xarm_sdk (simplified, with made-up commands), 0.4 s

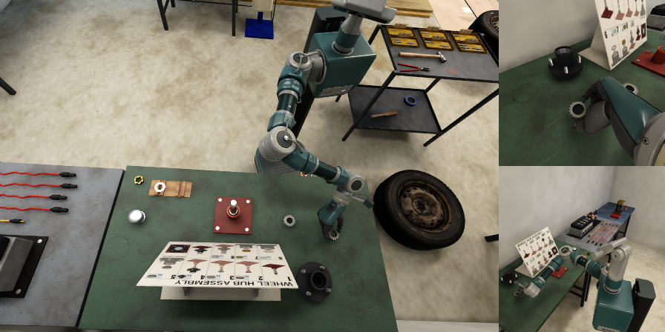R 643 -134 41, 56 14 -81, 24 -97 0, 26, tips 15 16 124, 15 69 125, 7 44 66, -10 41 59, -21 41 53. Base. Camera 738 -553 964, -43 16 -89, 22 97 7
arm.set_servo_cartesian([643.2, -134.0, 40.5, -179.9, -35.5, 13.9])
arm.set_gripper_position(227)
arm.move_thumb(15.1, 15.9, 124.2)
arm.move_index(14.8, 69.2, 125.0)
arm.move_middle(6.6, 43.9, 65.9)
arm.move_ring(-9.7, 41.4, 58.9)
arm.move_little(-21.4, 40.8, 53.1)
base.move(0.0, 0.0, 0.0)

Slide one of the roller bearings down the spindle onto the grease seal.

arm.set_servo_cartesian([613.0, -202.0, 98.7, -179.7, -35.4, 16.3])
arm.set_gripper_position(94)
arm.move_thumb(15.9, 28.0, 122.7)
arm.move_index(16.3, 57.6, 122.6)
arm.move_middle(6.6, 44.8, 63.4)
arm.move_ring(-10.6, 42.7, 56.3)
arm.move_little(-21.3, 41.1, 52.3)
base.move(0.2, -0.1, 0.0)
